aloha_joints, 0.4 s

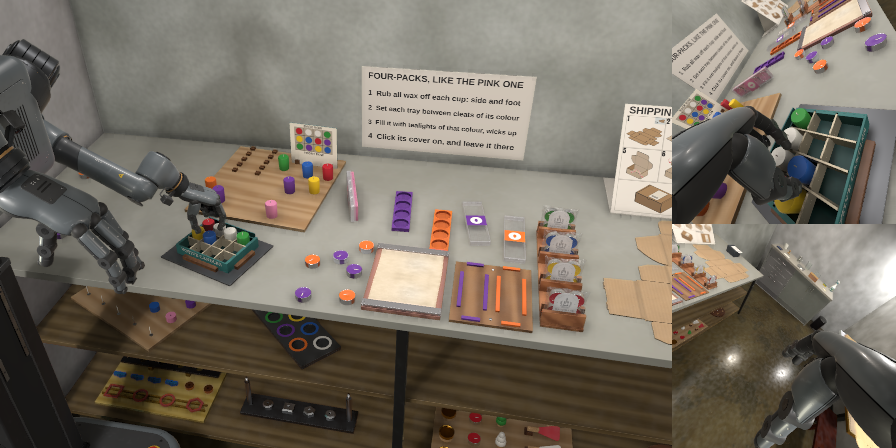R joints 37 126 -17 127 108 -58 37, 494 -341 1377, 0 0 -100, 100 0 0, 96, tips 17 -13 122, 29 106 123, 6 107 125, -18 107 121. L joints -44 32 -8 118 -11 -46 61, 305 409 877, -1 0 -100, -83 -55 1, 25, tips 16 -17 124, 26 -73 126, 6 -44 67, -13 -41 60. Torso joints 829. Base. Camera 935 -901 1883, -17 79 -58, 98 19 -3
[-0.763, 0.553, -0.141, 2.067, -0.193, -0.807, 1.063, 0.26, 0.016, -0.017, 0.124, 0.026, -0.073, 0.126, 0.006, -0.044, 0.067, -0.013, -0.041, 0.060, 0.648, 2.194, -0.304, 2.214, 1.888, -1.005, 0.647, 1.00, 0.017, -0.013, 0.122, 0.029, 0.106, 0.123, 0.006, 0.107, 0.125, -0.018, 0.107, 0.121, 0.829, 0.000, 0.000, 0.000]

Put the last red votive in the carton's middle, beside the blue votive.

[-0.709, 0.678, 0.001, 2.126, 0.021, -0.925, 1.041, 0.27, 0.016, -0.018, 0.124, 0.026, -0.076, 0.126, 0.006, -0.044, 0.074, -0.013, -0.040, 0.066, 0.645, 2.191, -0.299, 2.213, 1.885, -1.008, 0.649, 1.00, 0.017, -0.013, 0.122, 0.029, 0.106, 0.124, 0.006, 0.107, 0.125, -0.018, 0.107, 0.121, 0.829, 0.000, 0.000, 0.000]
